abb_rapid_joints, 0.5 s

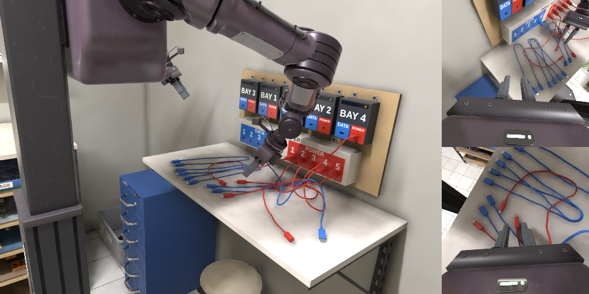R joints 66 23 -98 65 -57 21 14, 466 -24 54, -26 50 -83, 89 46 0, 26. L joints 57 98 -75 115 -38 14 65, 450 358 240, 44 -43 -79, -71 -71 0, 23. Torso joints 860. Base. Camera -198 -737 453, 58 75 -31, 80 -59 5
T_ROB_R: MoveAbsJ [66.2,22.8,-98.1,65.1,-56.8,20.7,14.0], vmax, fine, tool0;
T_ROB_R: g_MoveTo 25.8;
T_ROB_L: MoveAbsJ [57.2,98.4,-75.3,114.9,-37.9,14.1,65.1], vmax, fine, tool0;
T_ROB_L: g_MoveTo 22.8;
Set_torso [859.6];
Set_base [0.0,0.0,0.0];

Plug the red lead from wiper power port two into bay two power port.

T_ROB_R: MoveAbsJ [64.7,18.0,-100.1,62.7,-55.1,14.0,15.9], vmax, fine, tool0;
T_ROB_L: MoveAbsJ [57.3,98.4,-75.3,115.0,-37.9,14.1,65.1], vmax, fine, tool0;
